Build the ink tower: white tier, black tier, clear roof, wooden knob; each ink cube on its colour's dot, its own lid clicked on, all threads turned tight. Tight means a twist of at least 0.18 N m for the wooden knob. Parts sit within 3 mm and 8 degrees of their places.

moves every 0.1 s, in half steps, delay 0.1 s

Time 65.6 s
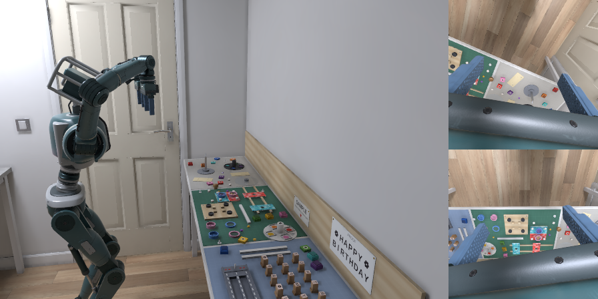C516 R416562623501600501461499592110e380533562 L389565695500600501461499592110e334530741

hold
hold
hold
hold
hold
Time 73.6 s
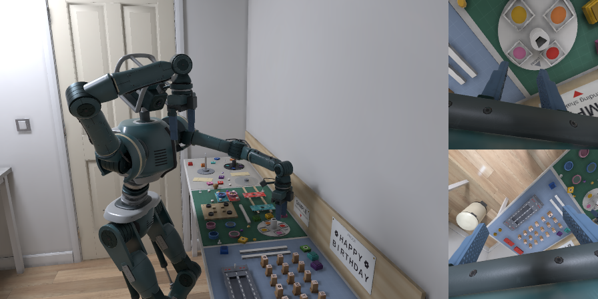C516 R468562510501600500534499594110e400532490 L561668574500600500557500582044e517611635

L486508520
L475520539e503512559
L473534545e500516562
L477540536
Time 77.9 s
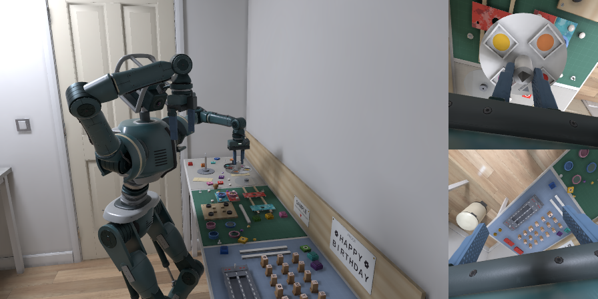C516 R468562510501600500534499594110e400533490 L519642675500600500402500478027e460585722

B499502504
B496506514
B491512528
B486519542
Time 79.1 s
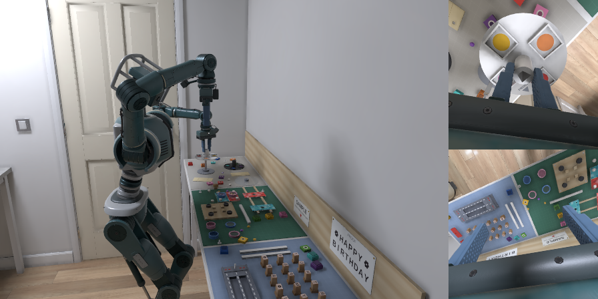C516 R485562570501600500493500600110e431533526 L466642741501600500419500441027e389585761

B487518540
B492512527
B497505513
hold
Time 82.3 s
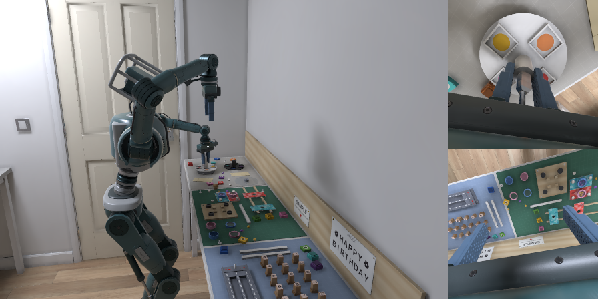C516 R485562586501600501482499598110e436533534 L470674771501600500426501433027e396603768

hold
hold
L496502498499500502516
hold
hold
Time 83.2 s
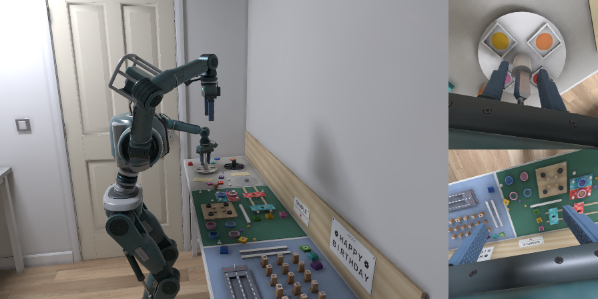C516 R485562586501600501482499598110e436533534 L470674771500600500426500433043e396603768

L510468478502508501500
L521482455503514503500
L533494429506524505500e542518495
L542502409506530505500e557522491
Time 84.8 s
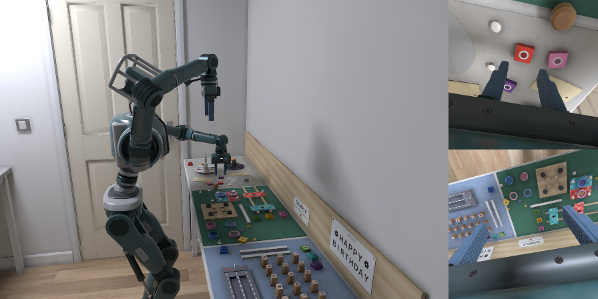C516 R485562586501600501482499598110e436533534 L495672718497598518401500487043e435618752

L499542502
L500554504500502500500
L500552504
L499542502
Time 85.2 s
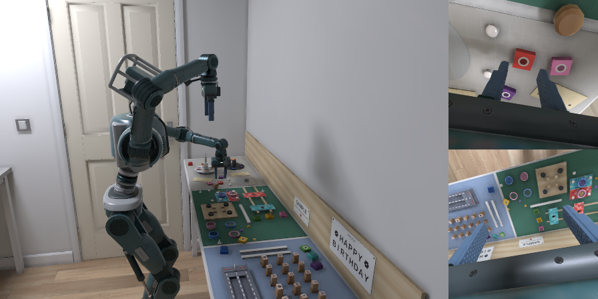C516 R485562586501600501482499598110e436533534 L495681718497598517401499488043e434622751

L500528500
L501514498
hold
hold
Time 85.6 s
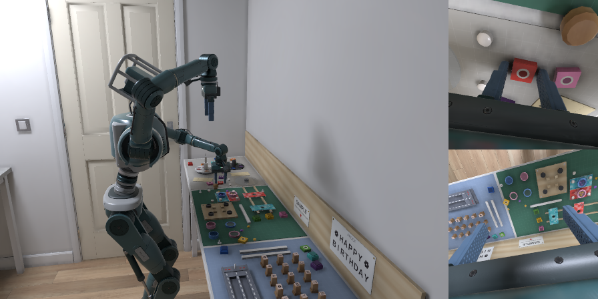C516 R485562586501600501482499598110e436533534 L495686718497598517401500488043e434624751

hold
L500500500500500500460
L499500502500500500460
L500500500500500500461
hold
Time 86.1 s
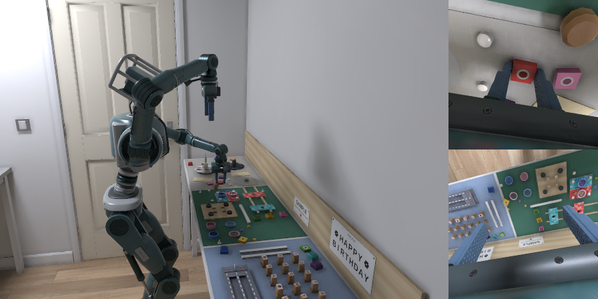C516 R485562586501600501482499598110e436533534 L495686718498598517401500488032e434624751

hold
hold
L499486502500504500500e499488506
L498460504500508500500e499476513
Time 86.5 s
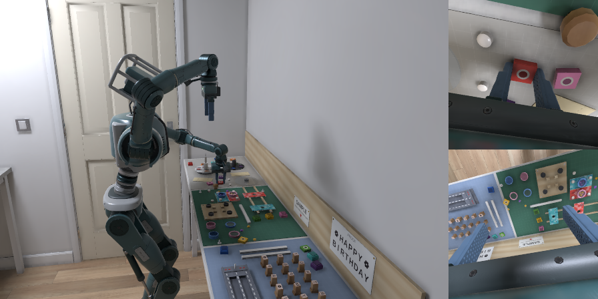C516 R485562586501600501482499598110e436533534 L495685718498598518401500489031e434623751

L486440516500518500500
L464434540500532500500
L444446564500542500500
L432470579500544500500
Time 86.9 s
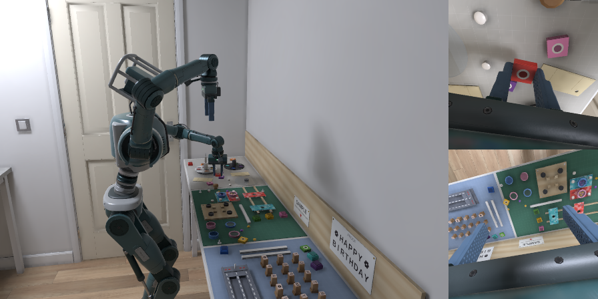C516 R485562586501600501482499598110e436533534 L488672726502598518401500511031e424615760

L425490586499546502500
L425498591499546502500
L428498592500546500500
L430498593500546500500
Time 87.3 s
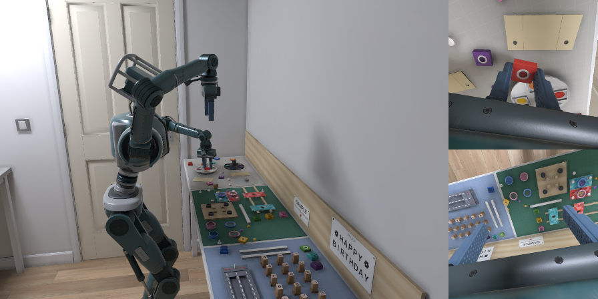C516 R485562586501600501482499598110e436533534 L473671743507599516408500540031e406607767

L433500597502546501500
L438500601502546501500
L443500604502546501500
L447500604499546502500
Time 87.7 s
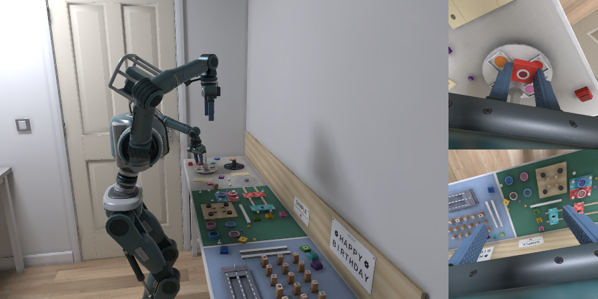C516 R485562586501600501482499598110e436533534 L458671767513598512430500572031e380591768

L453500606499546502500
L461498612502548501500e470486493
L467500613502548501500
L474506609502546501500
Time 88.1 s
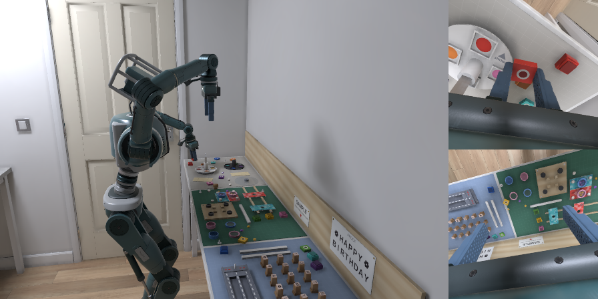C516 R485562586501600501482499598110e436533534 L450671788516599507455500589031e375586766

L479516592502538501500
L487526562502528501500
L492524532502516501500
L497512512
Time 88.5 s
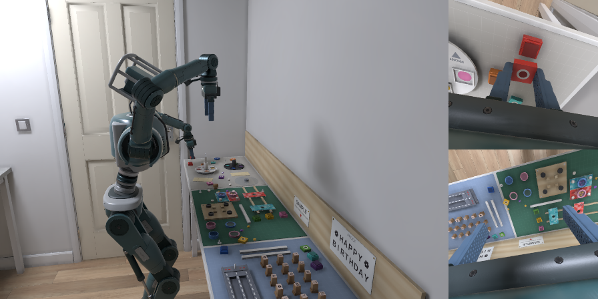C516 R485562586501600501482499598110e436532534 L446675805517598504478500598031e378589767

L499502502500502500500
hold
hold
L485516495
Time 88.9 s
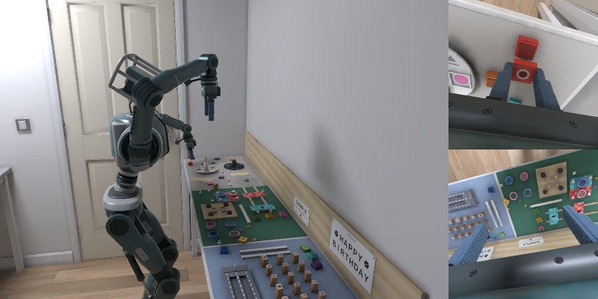C516 R485562586501600501482499598110e436532534 L445676806517598503480500598031e378590767

L472530494500502500500
L478528496
L492520498
L500518500
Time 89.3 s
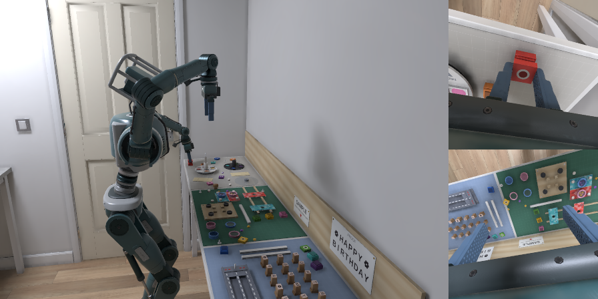C516 R485562586501600501482499598110e436532534 L441681805517598503481500598031e377589767

L500518500
L500512500
hold
hold
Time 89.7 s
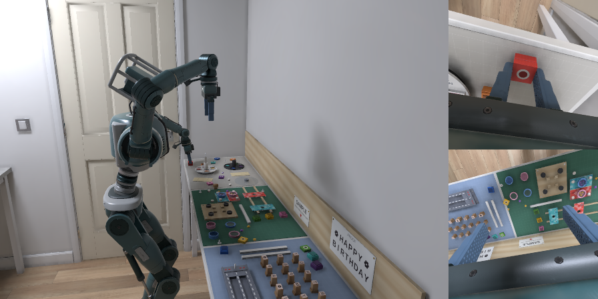C516 R485562585501600501482499598110e436532534 L442683805518598503480500598031e378590767

L498516499
L498524499
L498526499
L500528500
hold
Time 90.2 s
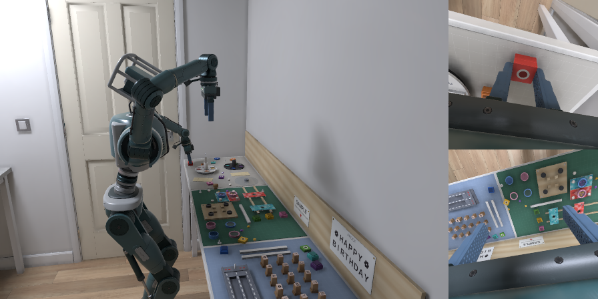C516 R485562585501600501482499598110e436532534 L442683805518598503480500598031e379590767

L498530499
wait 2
L498500499
L503470495
L515432476
L526412448
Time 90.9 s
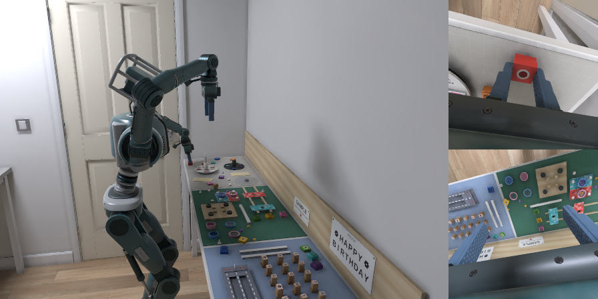C516 R485562586501600501482500598110e436533534 L442681805517598503481500598031e377589767

L542436418
L553470399
L558494390498502499500
L553504395
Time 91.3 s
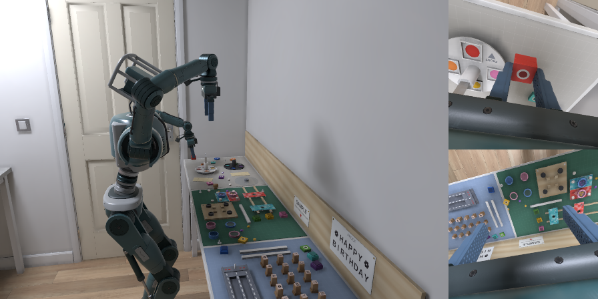C516 R485562586501600501482499598110e436532534 L450668788517598504481500598031e374585766

L542512418
L530516445
L515512472
hold
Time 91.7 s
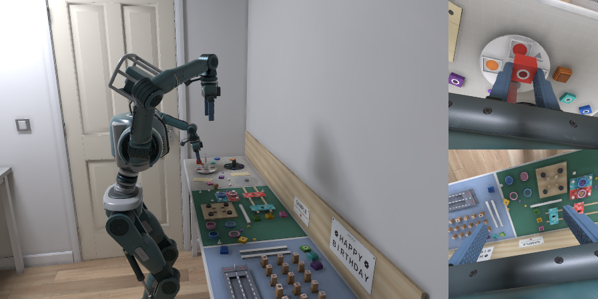C516 R485562586501600501482499598110e436532534 L459670771517598503481500598031e379589767

hold
hold
L494522499500502500500
L489540499
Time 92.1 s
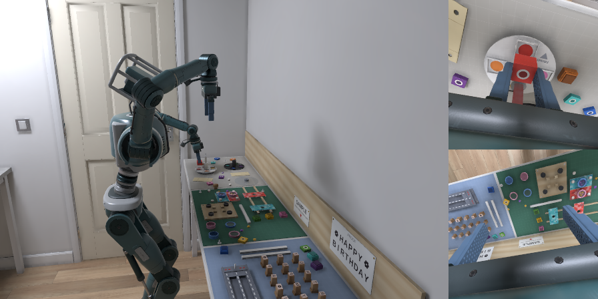C516 R485562586501600501482499598110e436532534 L460670769517598503482500598031e380590767

L492534498
L497518501
L500514500
L500512500
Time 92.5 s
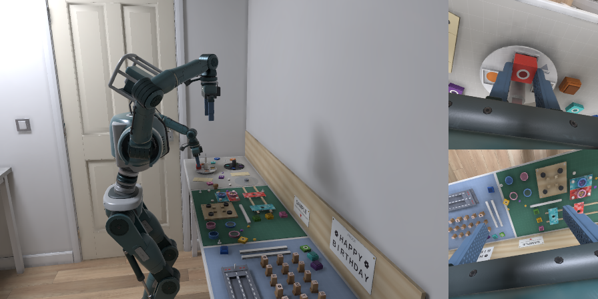C516 R485562586501600501482499598110e436532534 L459677769517598503482500598031e381591768

L500508500
hold
hold
L500502500500500500512
hold
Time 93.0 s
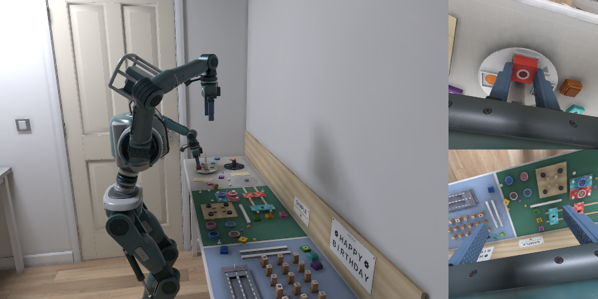C516 R485562585501600501482499598110e436532534 L459678769517598503482500598031e381591768

hold
hold
L501490498
L502472496
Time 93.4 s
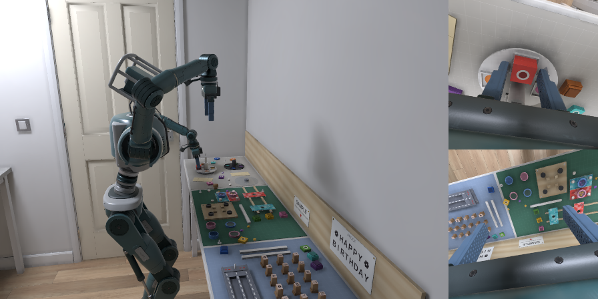C516 R485562586501600501482499598110e436532534 L458678769517598503482500598043e381591768

L511466481499500502500
L525474456500498504500
L538486427499498506500
L550494406497496507500
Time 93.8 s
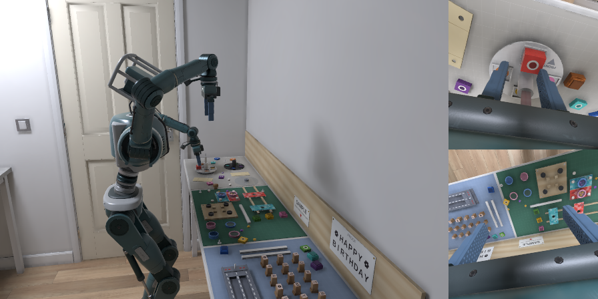C516 R485562586501600501482499598110e436532534 L461673765516599503482500598043e382592768

L555498396497494507500
L556498394498496508500e588550497
L556498394499496506500
L556496394499496506500
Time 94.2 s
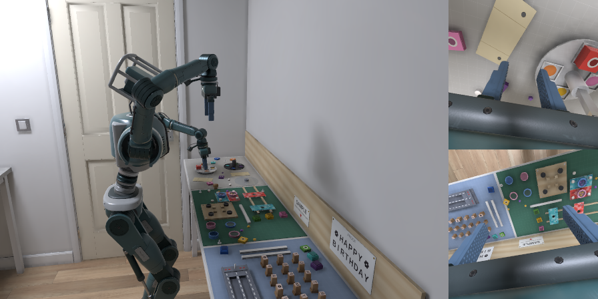C516 R485562586501600501482499598110e436533534 L474671740510600502479500598043e403605768

L554498393497496507500
L556498394497496507500
L556500394497494507500
L553498396498494508500
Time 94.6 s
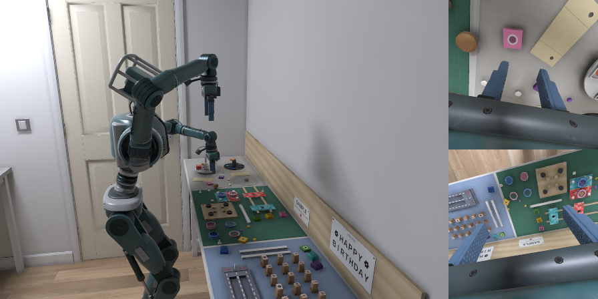C516 R485562586501600501482499598110e436533534 L486671717504600501475500597043e426614759

L546498411
L536498433498498504500e560508457
L521500459
L508500484
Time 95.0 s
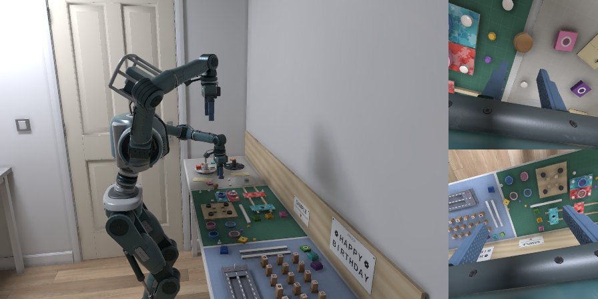C516 R485562585501600501482499598110e436533534 L495670700500600500472499596043e440617749

hold
hold
L500500500 B501499497
B502495489
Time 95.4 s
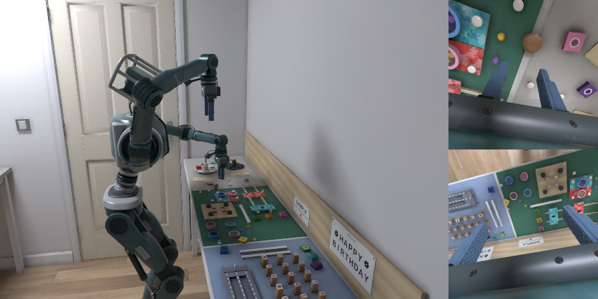C516 R485562586501600501482499598110e436533534 L496670699500600500472500596043e440617749

B503490478
B505485467
B506481456
B508477447
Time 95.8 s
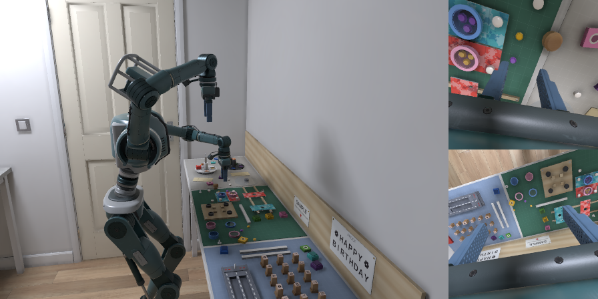C516 R484562577501600501488500599110e432533528 L502670689500600500478500598043e449617743

B509474439
B509471432
B509468427
B510467424
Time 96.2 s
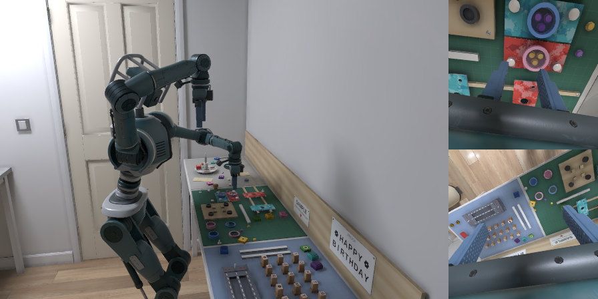C516 R476562546501600500509499600110e412533508 L517670653500600500499500600043e480617712

B510466422
B510466422
B510467425
B510469429
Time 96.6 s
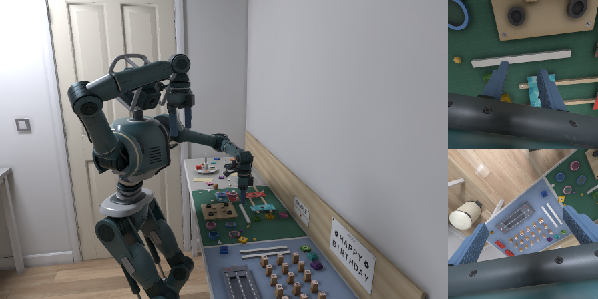C516 R460562515501600500532499595110e389533492 L524670608500600500523500597043e502617675

B509472434
B508475441
B507479450
B505483460
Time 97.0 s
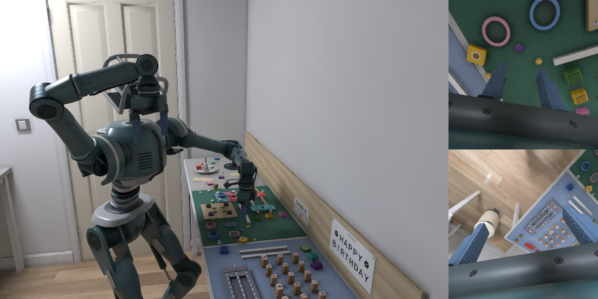C516 R441562492501600500550499587110e369533485 L523670572500600500541500591043e514617644

B504487470
B503492481
hold
hold
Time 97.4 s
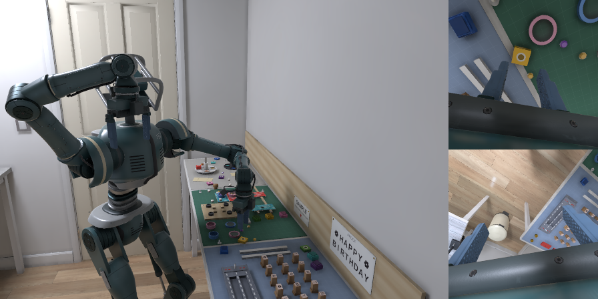C516 R432562484501600500557499582110e361533483 L520670557500600500548500587043e516617633

hold
hold
hold
hold
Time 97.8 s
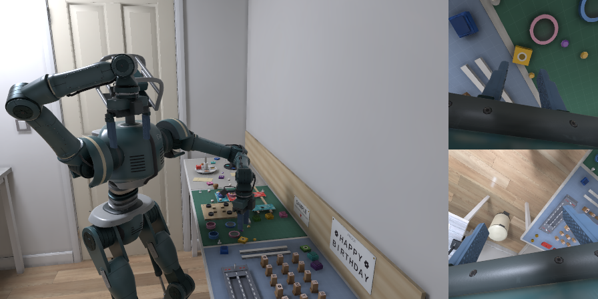C516 R433562485501600500557499582110e362533483 L520670558500600500548500588043e516617633

hold
L500522500
L500546500
L500562500500502500500
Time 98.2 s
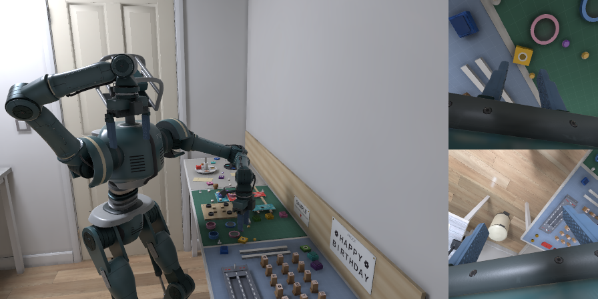C516 R433562485501600500557499582110e362533483 L520672558500600500548500588043e516618633

L501562498
L498550499
L500534500
L500516500
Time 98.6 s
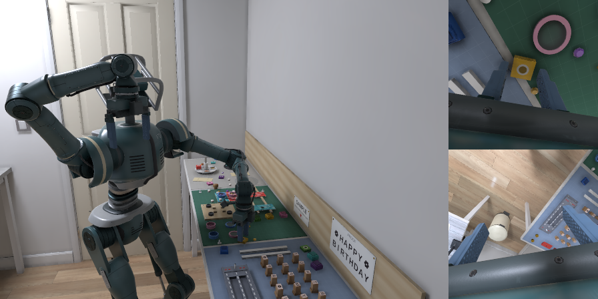C516 R433562485501600500557499582110e362533483 L520685558500600500549500587043e513624632

hold
hold
L500500500500500500460
L500500500500500500460
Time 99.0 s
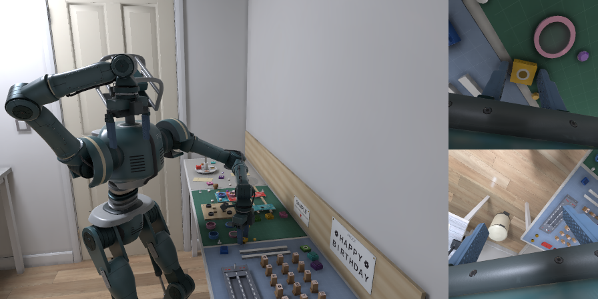C516 R433562485501600500557499582110e362533483 L520686557500600500549500587043e513624632

L500500500500500500460
L500500500500500500467
hold
hold
L502486501500498500500
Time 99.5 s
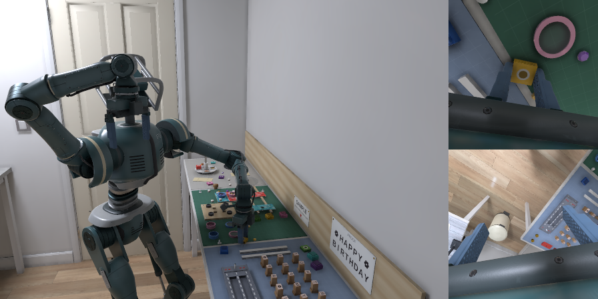C516 R433562485501600500557499582110e362533483 L520687557500600500549500587031e513624632

L502460501500492500500
L514442517500484500500
L533436544500472500500
L551448570500464500500
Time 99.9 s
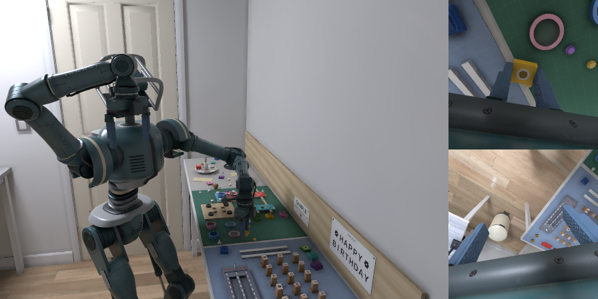C516 R433562485501600500557499582110e362533483 L523676562500600500538500593031e514619637

L563470587500460500500e494468570
L569490594500460500500e488470574
L570498596500460500500e484474568
L572502597502460501500
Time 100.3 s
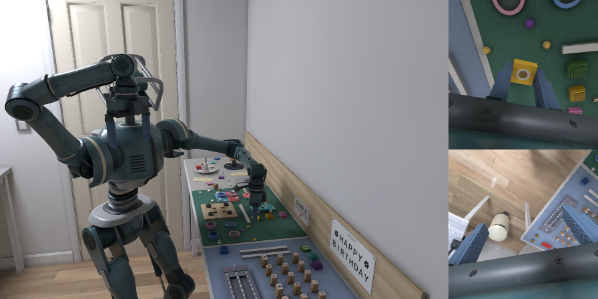C516 R433562485501600500557499582110e362533483 L538672582500600499508501600031e512613653

L572500597502462501500
L571502595501462498500
L567506593501462498500
L556512579501468498500
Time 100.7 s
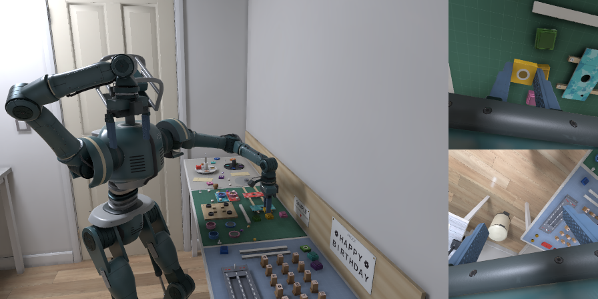C516 R433562485501600500557499582110e362533483 L551672600500600500482500598031e509610661

L539520553500478500500
L521520530500488500500
L508510510501494498500
hold
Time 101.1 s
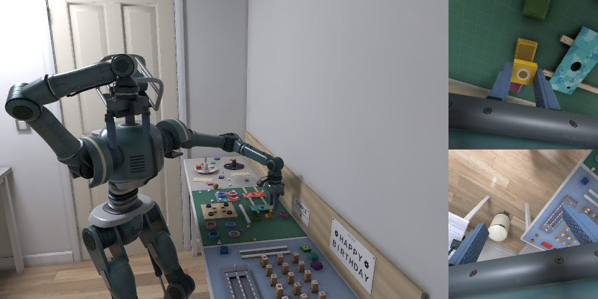C516 R433562485501600500557499582110e362533483 L559676610500600500468500595031e507610664

hold
L500500500
L495506497
L482512492
L476518491
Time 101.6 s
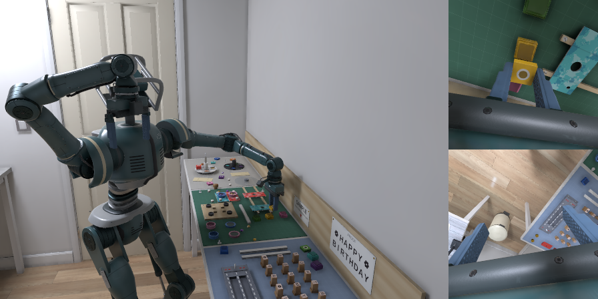C516 R433562485501600500557499582110e362533483 L558677610500600500468500595031e506610665

L479522493499502502500
L487522494
L495518497
L500516500
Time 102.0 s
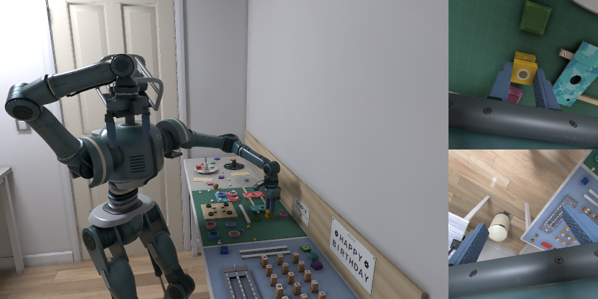C516 R433562485501600500557499582110e362533483 L554680609500600500469500595031e506611665

L500518500
L500516500
hold
hold
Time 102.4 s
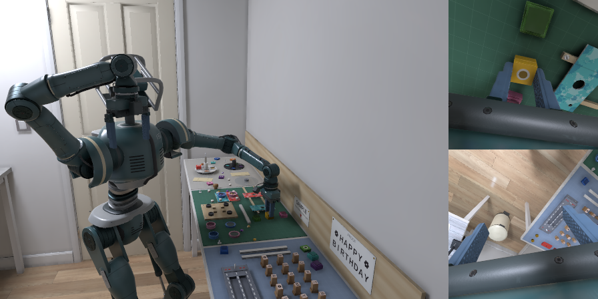C516 R432562485501600500557499582110e362533483 L554683608500600500468500595031e506612665

hold
L498520499
L497528501
L499532502
L499534502
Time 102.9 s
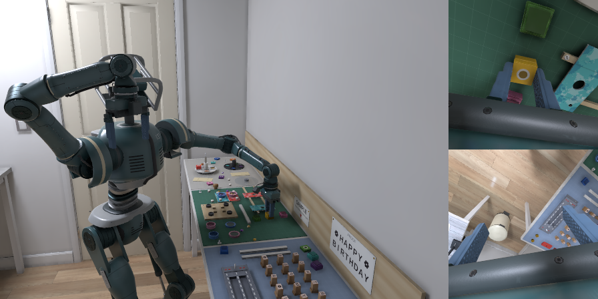C516 R432562485501600500557499582110e362533483 L554683609501600499468501595031e506612664

hold
L500528500
L500498500500504500500
L500462504499512497500e497474516
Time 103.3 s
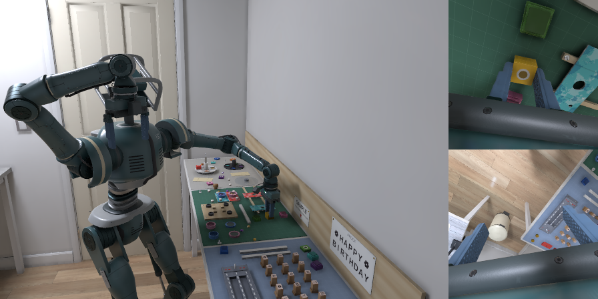C516 R432562485501600500557499582110e362533483 L554683608500600499468501595031e506613664

L506426525494528493500
L508416550489542490500
L510442578485548489500
L514470597485550489500
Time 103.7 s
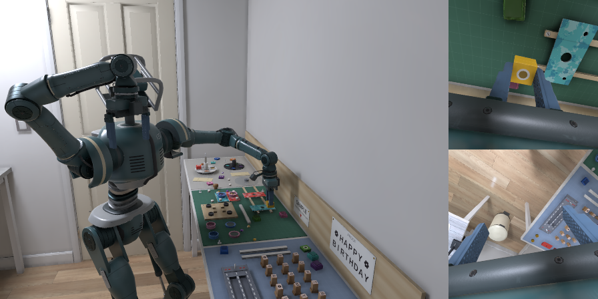C516 R432562485501600500557499582110e362533483 L555669616505600493492507599031e502605672

L515486602485550491500
L513492596485546493500
L508498577489534495500
L506500554493522497500
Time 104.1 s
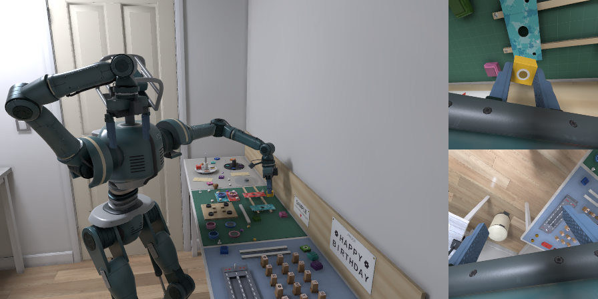C516 R433562485501600500557499582110e362533483 L558667637507598479527518595031e491595684

L503500528498512499500
hold
hold
hold
